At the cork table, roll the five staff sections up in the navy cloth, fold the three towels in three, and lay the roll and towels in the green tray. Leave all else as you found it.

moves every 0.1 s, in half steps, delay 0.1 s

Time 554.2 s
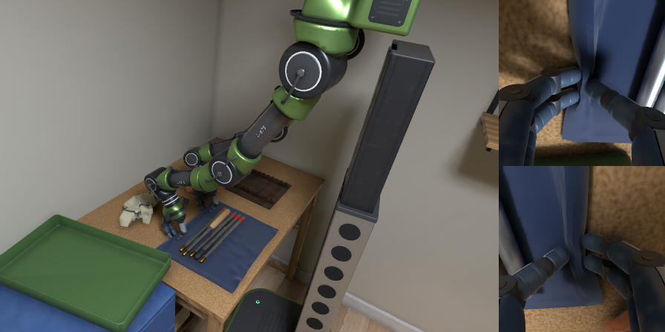C531 R481729530502600499414502551011t500480644i512508647m488508647e538627535 L455729484502600499586498449004t500512645i512491647m488491647e500626455

Ri500495500m500495500 Lt500497500i500506500m500506500
Ri500494500m500494500 Lt500501500i500506500m500506500
Rt500501500i500497499m500497499 Lt500498499i500505499m500504499
Rt500510497i500492495m500491495 Lt500490496i500508496m500508496
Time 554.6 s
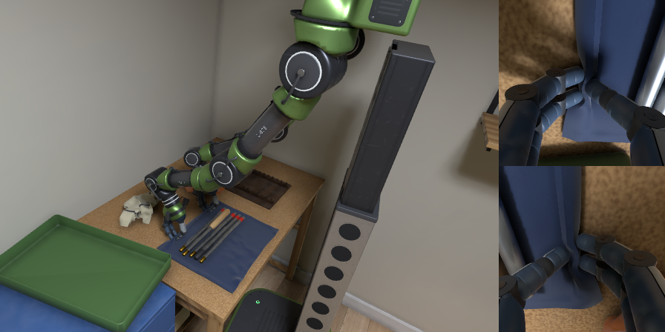C531 R481729530501600499414502551006t500479645i512503647m488503647e538628535 L455728484502600499586498449000t500512646i512494648m488495648e500627455

Rt500518493i500487492m500486492 L504504499t500482492i500513493m500513493
Rt500519492i500486492m500486492 Lt500476488i500518490m500517490
Ri500489495 Li500517491m500517491
Ri500489495
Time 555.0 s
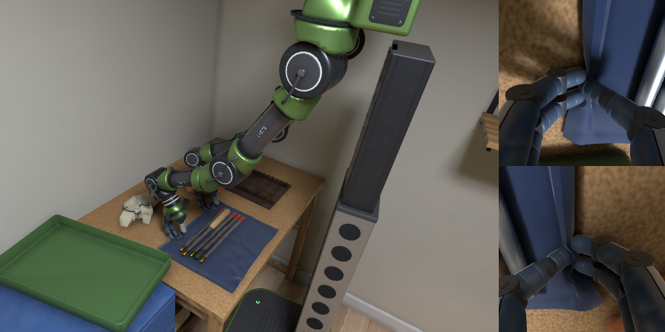C531 R481729529502600499414502551000t500483643i512499644m488499644e538628535 L455729484502600499586498449000t500510645i512495647m488496647e500627455

Rm500488494 Lt500478489
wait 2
R503498500 L501500499501500501500
R503492500503500503500 L503494497503500503500
R504484499503500506500 L506486497503500506500
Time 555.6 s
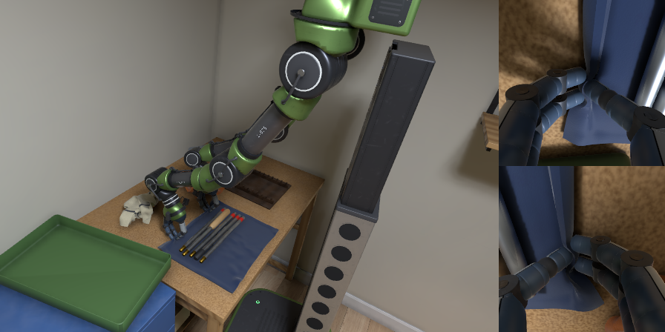C531 R481729530501600499414502551000t500483643i512498644m488499645e539628535 L455728484501600499586499449000t500510645i512495647m488496647e501627454

R508476494506500508500 L508478494506500508500
R516470493506500511500i500489494 L513470493506500511500
R521466490507500513500 L518466490507500513500
R525466489507500513500 L524466487507500513500
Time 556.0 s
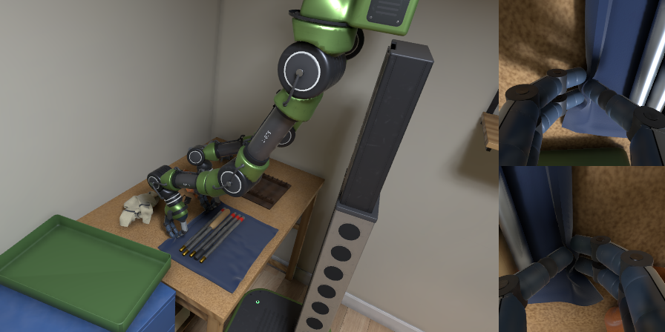C531 R482725529497600502414496551000t500483643i512498644m488499645e546631534 L456725484497600502586504449000t500510645i512495647m488496647e507631450

R527468484507500513500 L527468484507500513500
R530472484507498513500 L528472483507500513500
R531474483507500513500 L531474483507500513500
R532478481507500513500 L534478480507500513500
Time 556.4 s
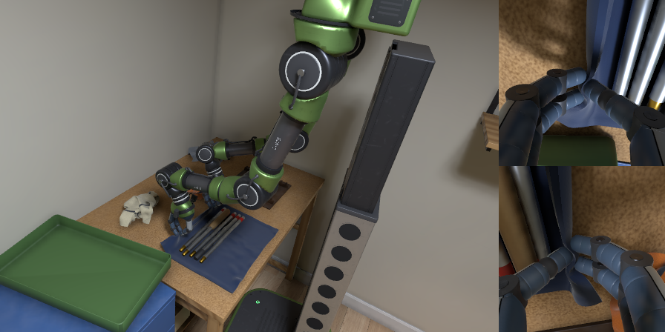C531 R486719526489599506415487551000t500483643i512498644m488499645e558635533 L460719481489599506585512449000t500510645i512495647m488496647e519635443

R535482479509500514500 L535480479509500514500
R538486479510500516500 L538484479510500516500
R538488479510500518500 L538488479511500520500
R538490479511500520500 L538492479511500520500
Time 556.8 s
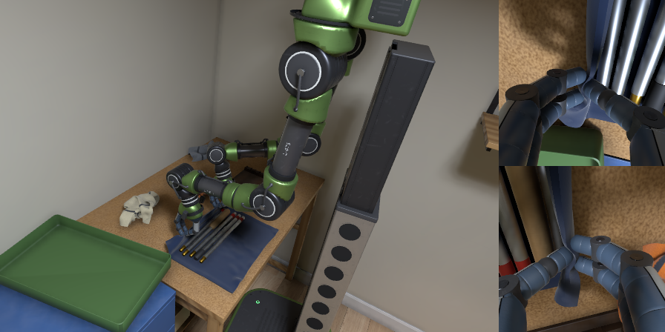C531 R493716523479597512417476550000t500483643i512498644m488499645e573637532 L467716478479597512583524450000t500510645i512495647m488496647e534637433

R540494480513500521500 L539494477511500520500
R541498479511500520500 L539496477511500520500
R539500477511500520500 L539500477511500520500
R539502477510500518500 L537502477511500520500
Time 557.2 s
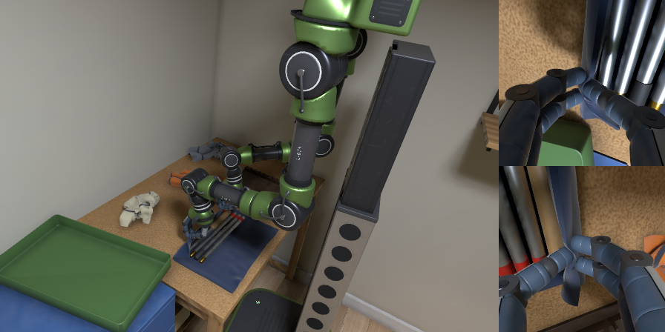C531 R498715520469593519420464548000t500484643i512499644m488499645e582638533 L472715474470594518580535452000t500510645i512495647m488496647e543637427

R539504477510498518500 L537504477510500518500
R538506479510498518500 L537504477510500518500
R538508479509500517500 L538506479510500518500
R535508481510500516500 L537508480510500516500
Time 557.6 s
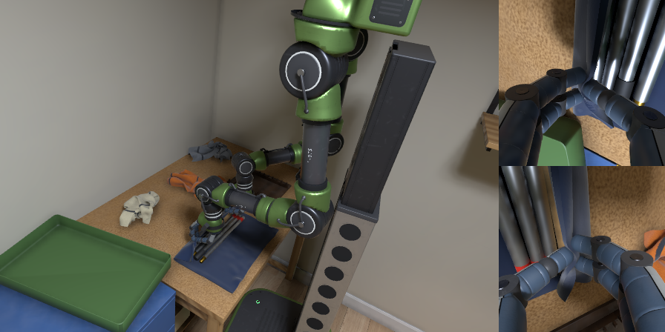C531 R505716515459588525425452545000t500484643i512499645m488499645e593637537 L479716470459588524575548455000t500510645i512495647m488496647e557635418

R531508483509500514500 L532510481509500514500
R524508487506500511500 L524508487507500510500
R517506491 L516506490504500507500
Rm500487493
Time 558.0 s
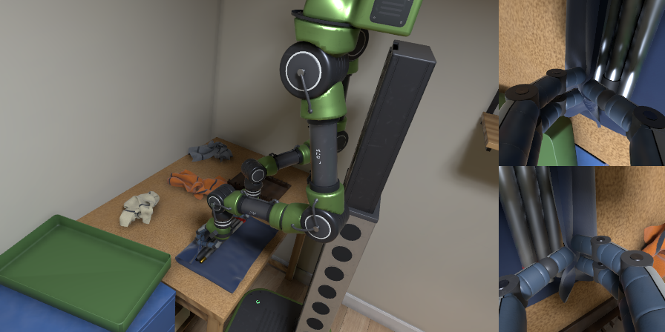C531 R509717513453583529428445543000t500484643i512499645m488499645e596636540 L483717468453584528572554457000t500509645i512495647m488496647e562633414

hold
L501500499501500501500
hold
hold
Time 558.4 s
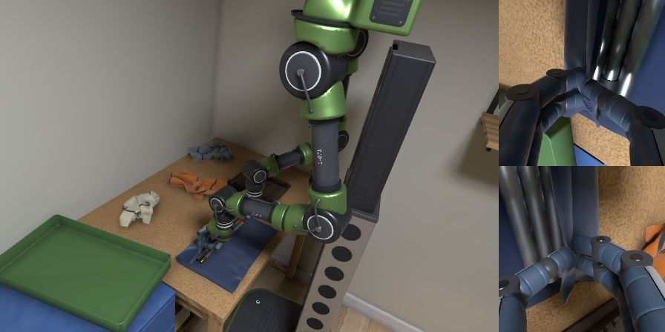C531 R509718513452583528429445543000t500484643i512499645m488499645e597636541 L483718468452583529571556458000t500509645i512495647m488496647e564632413

R503500500501500501500
hold
hold
R500500500
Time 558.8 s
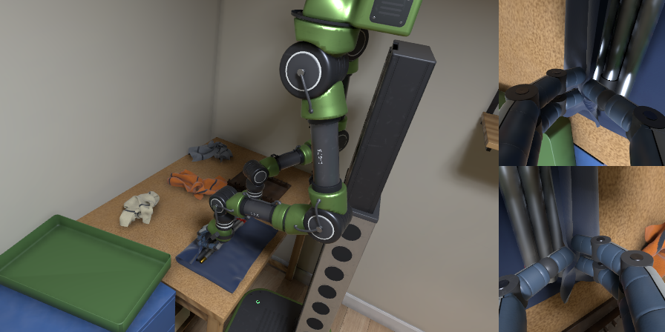C531 R510718513452583529429444542000t500484643i512499645m488499645e597636541 L483718467452583529571556458000t500509645i512495647m488496647e564632413

hold
R501500499 L504500499
R506500497 L506502497
R511502494 L511504494500500503500
R516504493500500503500 L513506493
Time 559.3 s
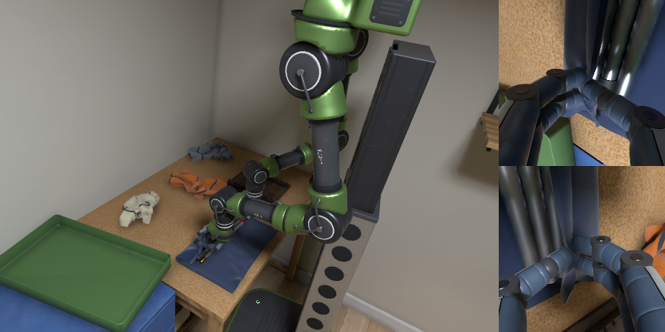C531 R510718513452583529429444542000t500484643i512499645m488499645e597636541 L484718467452583529571556458000t500509645i512495647m488496647e564632412

R516504493 L513506493
R511504494 L511504494501500501500
R507502496501500501500 L507502496
hold
